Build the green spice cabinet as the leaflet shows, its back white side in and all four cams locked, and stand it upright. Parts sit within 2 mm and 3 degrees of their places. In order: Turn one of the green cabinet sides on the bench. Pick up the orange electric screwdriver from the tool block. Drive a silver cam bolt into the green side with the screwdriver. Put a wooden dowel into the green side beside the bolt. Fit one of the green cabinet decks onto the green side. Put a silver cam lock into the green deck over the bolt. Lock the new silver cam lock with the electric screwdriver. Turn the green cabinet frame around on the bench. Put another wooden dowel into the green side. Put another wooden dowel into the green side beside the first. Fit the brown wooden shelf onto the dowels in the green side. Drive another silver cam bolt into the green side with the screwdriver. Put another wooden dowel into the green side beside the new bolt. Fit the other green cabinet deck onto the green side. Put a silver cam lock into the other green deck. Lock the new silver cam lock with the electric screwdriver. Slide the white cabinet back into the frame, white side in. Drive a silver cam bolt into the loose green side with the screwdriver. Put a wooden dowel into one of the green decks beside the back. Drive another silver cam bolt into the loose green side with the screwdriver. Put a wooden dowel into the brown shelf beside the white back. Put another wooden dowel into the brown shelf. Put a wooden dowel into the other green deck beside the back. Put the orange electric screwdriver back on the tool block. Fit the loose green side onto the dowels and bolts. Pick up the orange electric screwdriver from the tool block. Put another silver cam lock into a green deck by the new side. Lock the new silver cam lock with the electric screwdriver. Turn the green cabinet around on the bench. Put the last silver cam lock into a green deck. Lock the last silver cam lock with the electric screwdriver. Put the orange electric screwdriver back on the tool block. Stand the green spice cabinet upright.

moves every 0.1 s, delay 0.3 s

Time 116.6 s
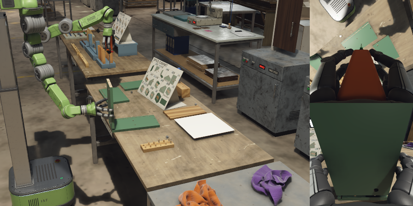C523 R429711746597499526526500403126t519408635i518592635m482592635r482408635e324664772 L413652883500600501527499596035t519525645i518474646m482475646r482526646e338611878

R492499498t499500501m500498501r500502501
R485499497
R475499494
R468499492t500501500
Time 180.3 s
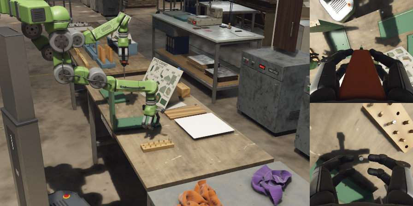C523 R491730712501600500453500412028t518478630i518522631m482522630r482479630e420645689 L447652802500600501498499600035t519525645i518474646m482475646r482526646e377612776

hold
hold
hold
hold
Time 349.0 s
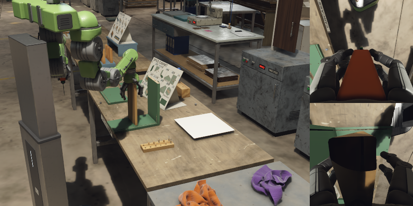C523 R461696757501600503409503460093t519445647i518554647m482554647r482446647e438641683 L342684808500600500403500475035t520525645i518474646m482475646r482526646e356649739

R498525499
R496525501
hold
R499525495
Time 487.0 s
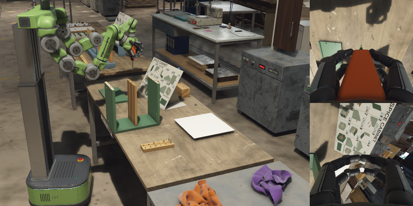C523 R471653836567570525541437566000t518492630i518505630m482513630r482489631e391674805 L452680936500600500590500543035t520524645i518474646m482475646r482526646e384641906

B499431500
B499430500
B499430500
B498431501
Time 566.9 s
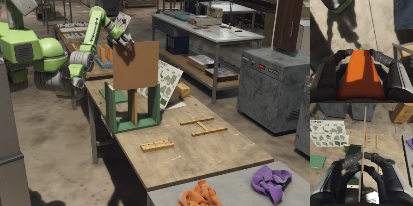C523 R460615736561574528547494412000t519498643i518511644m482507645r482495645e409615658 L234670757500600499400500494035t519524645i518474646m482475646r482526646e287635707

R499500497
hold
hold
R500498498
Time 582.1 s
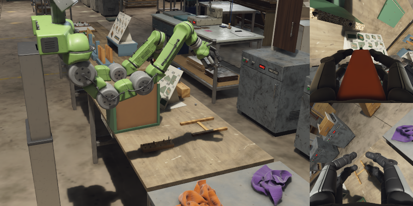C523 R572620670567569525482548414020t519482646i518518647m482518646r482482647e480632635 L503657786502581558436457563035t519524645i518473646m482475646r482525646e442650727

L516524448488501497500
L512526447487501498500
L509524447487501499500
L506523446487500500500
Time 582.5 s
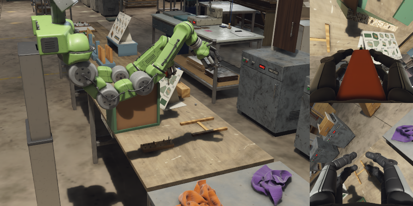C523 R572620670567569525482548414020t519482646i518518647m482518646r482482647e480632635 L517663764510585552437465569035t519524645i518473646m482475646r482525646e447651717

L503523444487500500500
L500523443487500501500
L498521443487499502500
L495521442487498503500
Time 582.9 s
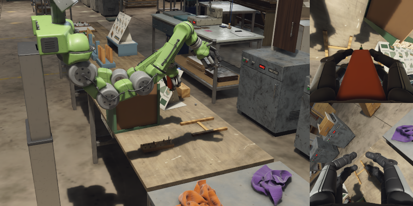C523 R572620670567569525482548414020t519482646i518518647m482518646r482482647e480632635 L522675740511593535437479575035t519524645i518474646m482475646r482526646e447653710

L492519443488498504500
L490518446488499505500
L490515452489499504500
L492510465492499503500
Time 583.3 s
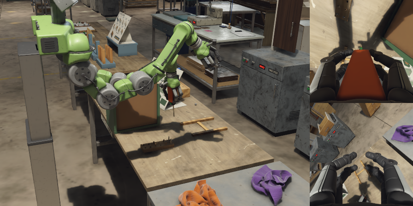C523 R572620670567569525482548414020t519482646i518518647m482518646r482482647e480632635 L522686714508598518436492577035t519524645i518474646m482475646r482526646e446657703

L494505479495499502500
L496501492
hold
hold
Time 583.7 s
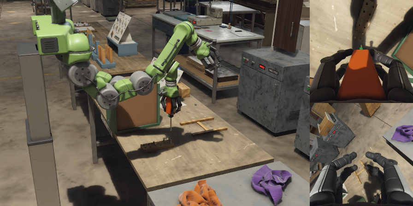C523 R572620670567569525482548414020t519482646i518518647m482518646r482482647e480632635 L519694693502600503435499576035t519524645i518474646m482475646r482526646e446659697

hold
hold
hold
L497497502
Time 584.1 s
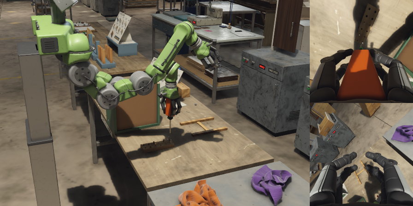C523 R572620670567569525482548414020t519482646i518518647m482518646r482482647e480632635 L518694690501600501435499576035t519524645i518474646m482475646r482526646e445660696

hold
hold
hold
hold
hold
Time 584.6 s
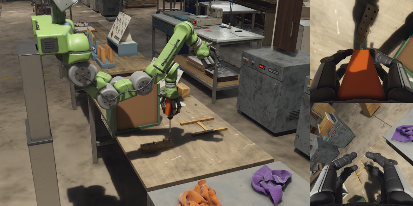C523 R572620670567569525482548414020t519482646i518518647m482518646r482482647e480632635 L518694691501600501435499576035t519524645i518474646m482475646r482526646e445660697

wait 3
R497499502
hold
L498498501
hold
hold
L496503501
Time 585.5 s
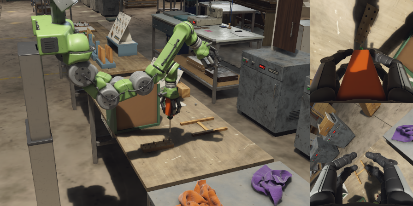C523 R572620670567569525482548414020t519482646i518518647m482518646r482482647e480632635 L518694691501600501435500576035t519524645i518474646m482475646r482526646e445659697

L495509501
L494511502499500500500
L495510502
L496506502
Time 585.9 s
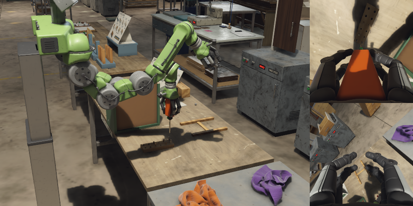C523 R572620670567569525482548414020t519482646i518518647m482518646r482482647e480632635 L517696691501600501435500576035t519524645i518474646m482475646r482526646e445660697

hold
hold
hold
hold
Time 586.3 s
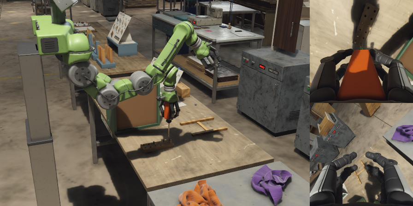C523 R572620670567569525482548414020t519482646i518518647m482518646r482482647e480632635 L516700692501600500435500576035t519524645i518474646m482475646r482526646e443664697

hold
hold
hold
L498499501
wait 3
L499499500
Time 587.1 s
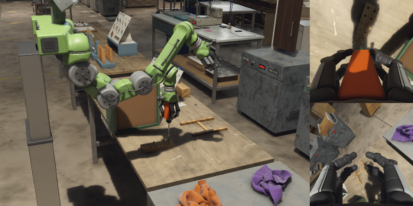C523 R572620670567569525482548414020t519482646i518518647m482518646r482482647e480632635 L516700692501600500435500576035t519524645i518474646m482475646r482526646e443664697

L499501500
L498501500
L498500500
L498501500
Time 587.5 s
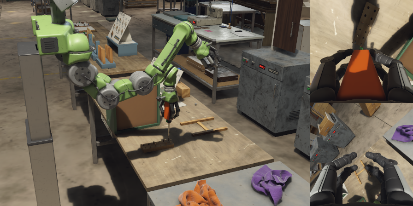C523 R572620670567569525482548414020t519482646i518518647m482518646r482482647e480632635 L516701692501600500435500576035t519524645i518474646m482475646r482526646e443664697

R498499501
L498501501
hold
hold
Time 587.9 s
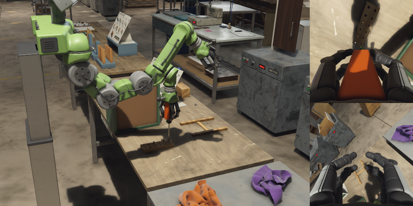C523 R572620670567569525482548414020t519482646i518518647m482518646r482482647e480632635 L516701691501600500435500576035t519524645i518474646m482475646r482526646e443664697

hold
hold
hold
hold
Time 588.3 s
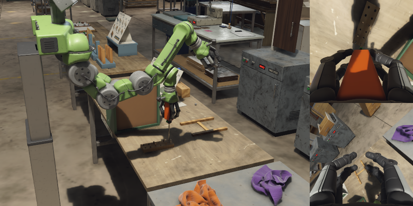C523 R572620670567569525482548414020t519482646i518518647m482518646r482482647e480632635 L517701692501600500435500576035t519524645i518473646m482475646r482526646e443664697

hold
hold
hold
hold
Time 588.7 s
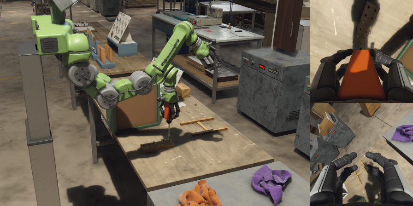C523 R572620670567569525482548414020t519482646i518518647m482518646r482482647e480632635 L517701692501600500435500576035t519524645i518473646m482475646r482526646e443664697

hold
L497498501
L497494501
L498490500
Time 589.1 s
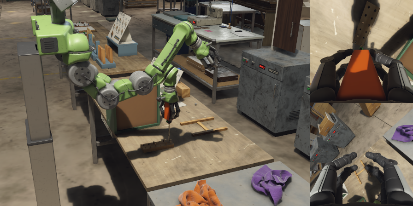C523 R572620670567569525482548414020t519482646i518518647m482518646r482482647e480632635 L517701692501600500435500576035t519524645i518473646m482475646r482526646e443664697

L499486500
L498482500
L497478500
L497480500
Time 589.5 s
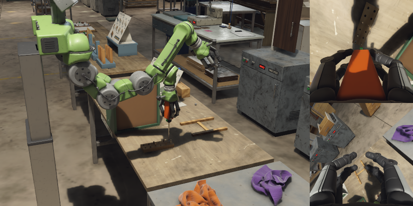C523 R572620670567569525482548414020t519482646i518518647m482518646r482482647e480632635 L516699692501600500435500576035t519524645i518474646m482475646r482526646e443664697

L497485500
L498491500
hold
hold
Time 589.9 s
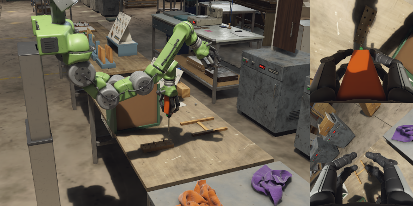C523 R572620670567569525482548414020t519482646i518518647m482518646r482482647e480632635 L516691692501600500435500576035t519524645i518474646m482475646r482526646e444658697

hold
hold
hold
hold
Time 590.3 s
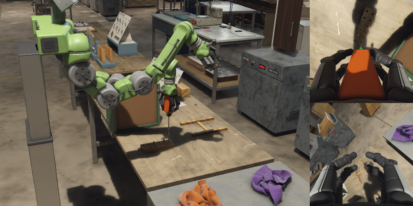C523 R572620670567569525482548414020t519482646i518518647m482518646r482482647e480632635 L516690691501600500435500576035t519524645i518474646m482475646r482526646e444656697

hold
Rt500497502i500503501m500503502r500497501
Rt500484505i500516504m500516505r500484504
Rt500465505i500536504m500536504r500464504
Rt500455500i500548500m500547500r500453500
Rt500463496i500541496m500541496r500459496
Rt500477495m500524495
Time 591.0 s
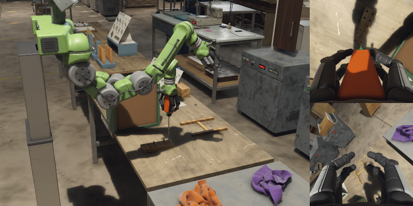C523 R572620670567569525482548414039t519472650i518527650m482527650r482473649e480632635 L516690691501600500435500576035t519524645i518474646m482475646r482526646e444656697

Rt500488497
hold
hold
Rt500501500
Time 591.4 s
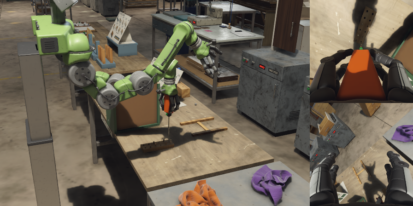C523 R572620670567569525482548414126t519428648i518572648m482572648r482428647e480632635 L516690691501600500435500576035t519524645i518474646m482475646r482526646e444656697

R495501500t500507500i500495500m500495500r500506500 L498496502500501499500
R490505500500501501500t500513500i500489500m500489500r500511500 L498493505
R482513499499501503500i500489500m500489500r500511500 L498488511500503500500
R472523499499502505500t500509499i500490499m500490499r500510499 L498482517500505500500
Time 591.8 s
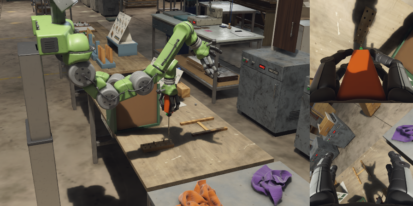C523 R572620670567569525482548414126t519425647i518574647m482574647r482426647e480632635 L516690691501600500435500576035t519524645i518474646m482475646r482526646e444656697

R465530499499503507500t500506499i500490499m500490499r500510499 L498475523500506500500
R460534500498503508500t500506500i500490500m500489500r500511500 L499469528500507501500
R458536500498503508500t500506500i500489500m500488500r500512500 L499469528500508501500
R458538500498503509500t500507501i500488499m500488498r500512498 L499473525500507500500
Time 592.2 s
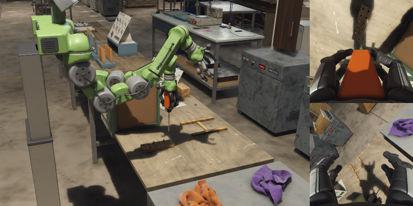C523 R563628670564573523477547415105t519439647i518560647m482559647r482441647e475638635 L516684697501600500439500580035t519524645i518474646m482475646r482526646e443652699

R459539499498503510500t500508500i500489496m500488494r500512494 L499479519500505500500
R460539500498503510500t500508500i500488490m500487488r500513488 L499486512500503500500
R461540501498503509500t500508498i500487485m500488486r500512486 L498492506501502500500
R462541502498503509500t500509495i500489488m500489490r500511490 L498496502
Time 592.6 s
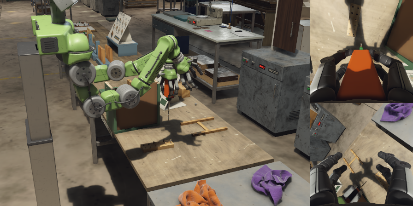C523 R545645669556581518468542415083t519447647i518546646m482545645r482455646e464649634 L516673709500600500448500586035t519524645i518474646m482475646r482526646e444639705

R463542503498503510500t500509491i500490493m500490495r500510495
R464542504497504510500t500510488i500490498m500491499r500509499
R465543506497504510500t500511489i500489500m500489500r500511500 Le495486501
R467544508498503510500t500509493i500495500m500495500r500505500
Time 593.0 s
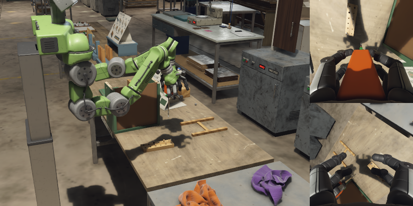C523 R528663670546588514459535416056t519459643i518530632m482529631r482471631e451658631 L516670711500600500451500587035t519524645i518474646m482475646r482526646e444635706

R469545509498503511500t500508497i500495500m500495500r500505500
R471546510498504511500t500507499i500497500
R473546512498504510500t500506500i500497500
R475546513498504510500t500505500
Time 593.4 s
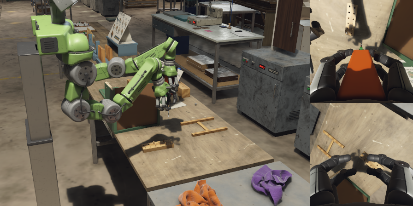C523 R514682672533594509450525417033t519472631i518520631m482520631r482480631e442665629 L516670711500600501451500587035t519524645i518474646m482475646r482526646e444635706

R476547514498504510500t500505500
R478547516499504510500t500501499i500499499m500499499r500501499 Le496486500
R480546516499503510500t500503498i500495497m500495497r500505497
R482544515499503510500t500502500i500499500m500499500r500501500
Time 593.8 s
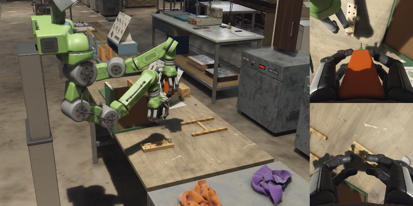C523 R502703678519598504442514420023t519479631i518517631m482517631r482483631e437672629 L516670711500600501451500587035t519524645i518474646m482475646r482526646e444636706

R485536512499503508500t500503499i500497499m500497499r500503499
R490523508500502505500t500501501i500502501m500502501r500498501
R494512504500501502500i500502501m500502501
R497504502
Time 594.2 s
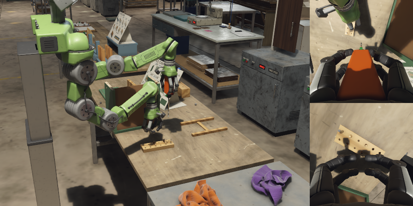C523 R493724685503600500436502423017t519482630i518515630m482515630r482485630e437677631 L516670711500600501450500587035t519524645i518474646m482475646r482526646e443632706

hold
hold
R499499499
hold
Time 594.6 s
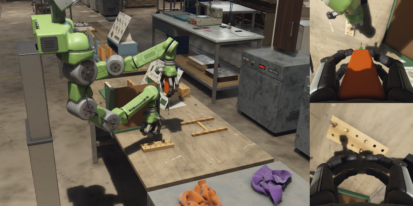C523 R491729687500600500435500424018t519483631i518517631m482517631r482484630e438679632 L516670711500600501450500587035t519524645i518474646m482475646r482526646e443632706

L499498499
R500499499 L499498498
hold
hold
hold
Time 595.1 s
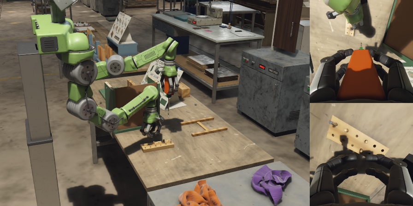C523 R491729686501600500435500424018t519483631i518517631m482517631r482484630e437679632 L517670711500600501450500587035t519524645i518474646m482475646r482526646e443632706

hold
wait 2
R499509499
R499518499500500501500
R499519499
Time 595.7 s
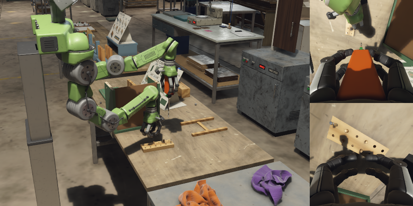C523 R492729686501600500435500424018t519483631i518517631m482517631r482484630e438679632 L517670711500600501450500587035t519524645i518474646m482475646r482526646e443632706

R499517499
R499515499
R499511500
R499506500
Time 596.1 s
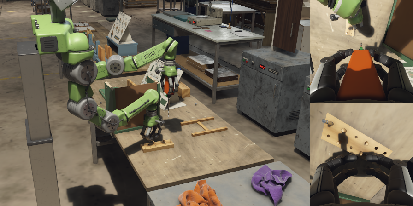C523 R492735686499600500435499424018t519483631i518517631m482517631r482484630e438680632 L517670711500600501450500587035t519524645i518474646m482475646r482526646e443632706

hold
hold
hold
hold
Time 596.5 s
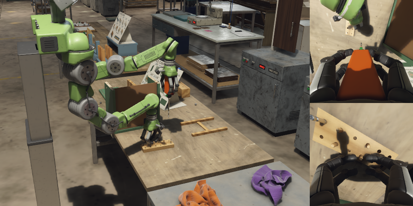C523 R492740686499600500435499424018t519483631i518517631m482517631r482484630e437682632 L517670711500600501450500587035t519524645i518474646m482475646r482526646e443632706

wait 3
Rt500503500i500497500m500497500r500502500
Rt500506500i500495500m500495500r500504500
Ri500495500m500495500r500504500
Rt500504500i500495500m500495500r500504500
Rt500503500i500495500m500495500r500504500
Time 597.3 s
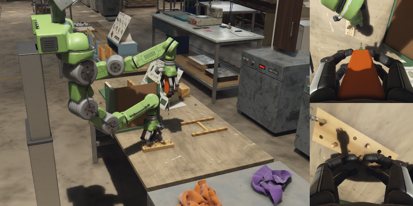C523 R492740686500600500435500424015t519485631i518516631m482516631r482484630e437682632 L517670711500600501450500587035t519524645i518474646m482475646r482526646e443632706

Rt500503500i500495500m500495500r500504500
Rt500498500i500500499m500495500r500504501
R498499500i500501499m500495499r500505500
Rm500497500r500505500
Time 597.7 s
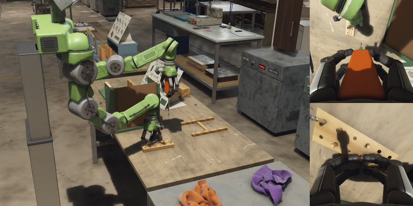C523 R492740686500600500435500424005t519489631i518510631m482509631r482489630e437682632 L517670711500600501450500587035t519524645i518474646m482475646r482526646e443632706

Rt500504498i500495498m500497498r500503498
Rt500508496i500490495m500492494r500507494
Rt500501500i500500501m500498499r500503499
Rt500502499i500497499m500496498r500505498
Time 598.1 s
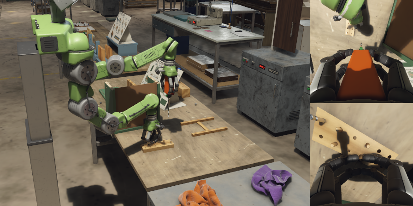C523 R491740686500600500435500424008t519487631i518511630m482506631r482493631e437682632 L517670711500600501450500587035t519524645i518474646m482475646r482526646e443632706

Rt500505498i500493496m500491496r500509496
Rt500508495i500487492m500487492r500514492
Rm500487491r500513491
Rt500508495i500487492m500486491r500514491
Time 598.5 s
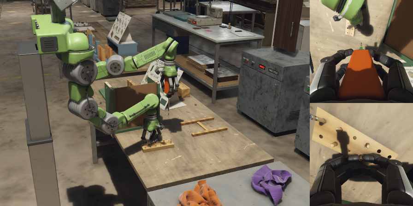C523 R491740686500600500435500424004t519489630i518510631m482506631r482494631e437682632 L517670711500600501450500587035t519524645i518474646m482475646r482526646e443632706

Rm500485491
Rt500509495i500486492r500515491
Rm500485490
Rr500515490
